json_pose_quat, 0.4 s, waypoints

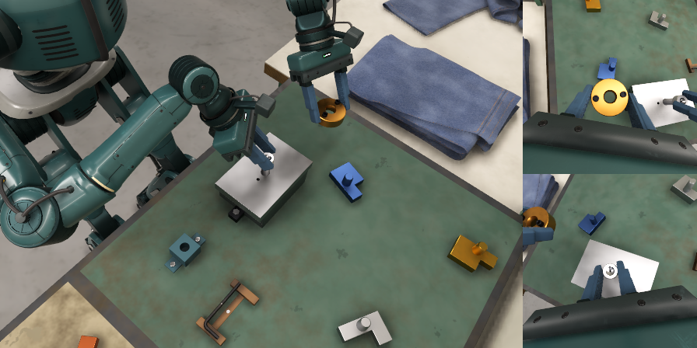R 506 58 114, 51 31 -80, 53 -85 0, 25. L 537 212 134, 57 -21 -80, -35 -94 0, 60. Base. Camera 739 -323 746, -29 46 -84, 78 62 7
{"right": {"position": [0.506, 0.058, 0.114], "rotation": [0.084, -0.913, -0.262, -0.301], "gripper": 0.025}, "left": {"position": [0.537, 0.212, 0.134], "rotation": [0.056, 0.933, -0.166, 0.313], "gripper": 0.060}, "base": [0.000, 0.000, 0.000]}

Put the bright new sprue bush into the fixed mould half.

{"right": {"position": [0.506, 0.057, 0.094], "gripper": 0.000}, "left": {"position": [0.537, 0.212, 0.135], "rotation": [0.056, 0.933, -0.167, 0.314], "gripper": 0.050}}
